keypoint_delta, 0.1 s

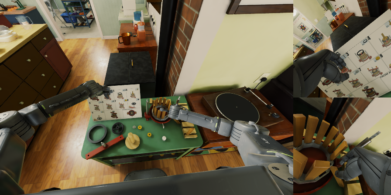R 185 677 392, -4 100 4, 47 -2 88, 11, tips 13 23 104, 13 56 105, 6 36 62, -8 34 56, -18 33 50. L -263 560 458, 5 100 2, 16 1 -99, 20, tips 12 -23 105, 20 -55 106, 5 -56 105, -8 -33 56, -18 -33 50. Base. Head -6 52. Camera 787, 0 78 62, 100 0 0

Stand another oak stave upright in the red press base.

R499514497504500507500499499t500502500i500500500m500500500r500500499l499501499 L500500500501500496500500505t500500500i500501500m500500500l500500500
